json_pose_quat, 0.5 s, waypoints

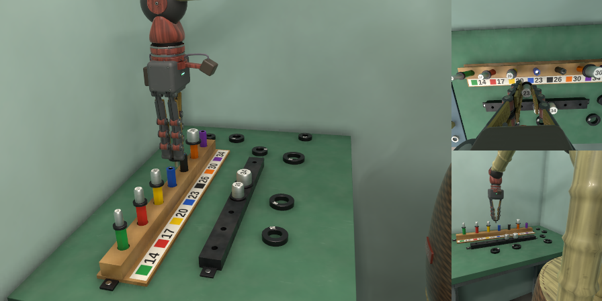R 721 74 945, 0 1 -100, 0 -100 -1, 21. Camera 419 789 1268, 24 -88 -40, -97 -25 -3
{"arm": {"position": [0.721, 0.074, 0.945], "rotation": [0.003, -1.000, 0.000, -0.002], "gripper": 0.021}}

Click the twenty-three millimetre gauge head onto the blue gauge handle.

{"arm": {"position": [0.749, 0.040, 0.940], "rotation": [0.000, -1.000, 0.000, -0.004], "gripper": 0.011}}
